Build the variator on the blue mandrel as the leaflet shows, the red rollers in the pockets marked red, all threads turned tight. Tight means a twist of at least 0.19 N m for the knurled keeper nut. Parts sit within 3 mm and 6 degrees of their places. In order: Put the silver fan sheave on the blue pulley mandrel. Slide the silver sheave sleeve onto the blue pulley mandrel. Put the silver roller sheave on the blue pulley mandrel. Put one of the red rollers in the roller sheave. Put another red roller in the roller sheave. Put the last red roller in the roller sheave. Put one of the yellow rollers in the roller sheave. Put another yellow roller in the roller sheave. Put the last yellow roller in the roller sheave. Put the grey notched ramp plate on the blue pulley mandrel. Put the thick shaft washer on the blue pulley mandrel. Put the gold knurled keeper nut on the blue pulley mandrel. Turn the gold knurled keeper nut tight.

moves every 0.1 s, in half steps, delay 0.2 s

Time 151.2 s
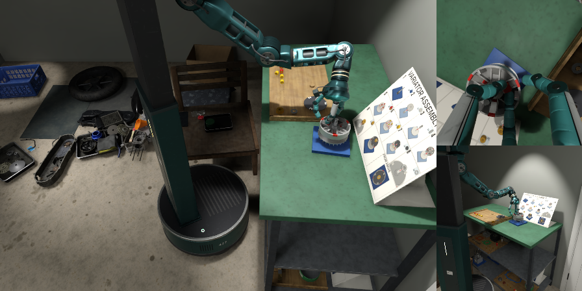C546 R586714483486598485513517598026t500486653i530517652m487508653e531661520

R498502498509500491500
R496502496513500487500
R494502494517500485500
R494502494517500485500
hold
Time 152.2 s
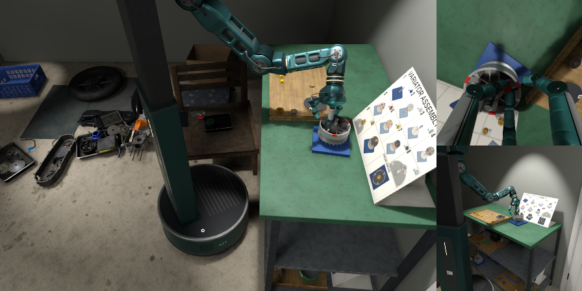C546 R586715483499600499514501599026t500486653i530517652m487508653e525667516

Rt500493498m494503499
Rt500495499m496502500
Rt500500501m499500500
Rt500502501m501499500
hold
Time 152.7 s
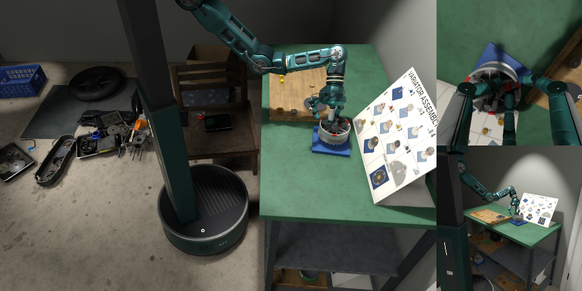C546 R586715483499600499514501599036t500477651i530517652m481511652e525667516

Rt500502500
hold
hold
R500468500t500498500i495497500m498501500
R500438504500498500500i490494500
R497442518500494500500t500498500i490494500
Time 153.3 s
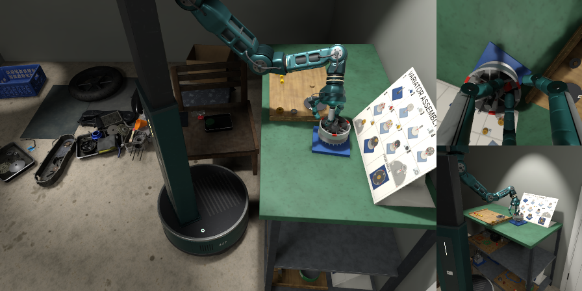C546 R586712483499600499514501599033t500480653i530517652m482510652e525667516

R492464538500490500500t500502499i499499499m504498499
R486486563500480500500t500499500i497498500m499500500
R485504587500472500500t500499500
R482514599502468502500
R482516603502466502500i498499500
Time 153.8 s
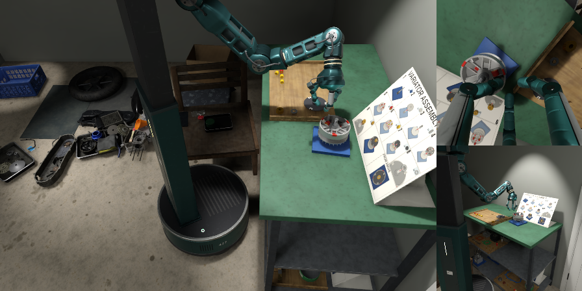C546 R583704496500600498499502600028t500478652i521512652m481511652e522671523

R482516603500466500500
R482516603500464500500
R482514601502464500500
R482514601502464500500
R484514599502464500500
